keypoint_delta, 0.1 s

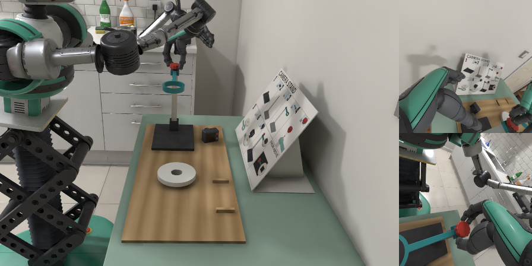R -70 344 1242, -1 100 1, -74 -1 67, 37, tips 15 21 124, 24 72 125, 6 73 125, -10 40 66, -21 39 59. L 1 292 1431, 1 46 -89, -100 -5 -3, 96, tips 15 12 123, 21 -106 124, 4 -106 125, -13 -107 122, -28 -104 102. Base. Camera 622, 2 44 90, 100 -5 0

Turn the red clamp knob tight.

R499500501502499510501500483t500504500i500495500m500496500r500500500l500500500 L499500500 B500500500
